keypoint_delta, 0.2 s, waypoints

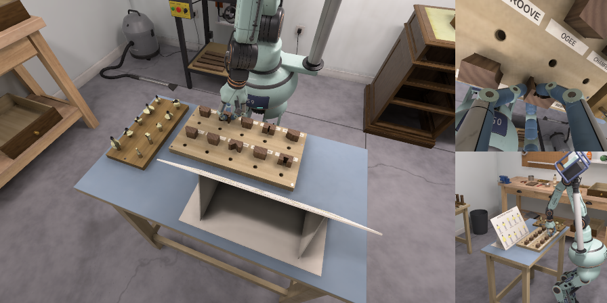R 1 582 622, -15 99 7, -91 -17 38, 17, tips 0 -16 146, 15 9 145, -14 8 145. Base. Camera 612, -1 79 61, 100 1 0

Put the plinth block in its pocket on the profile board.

R494503501496499503522506492t500502499i493497497m505500498 B500500500
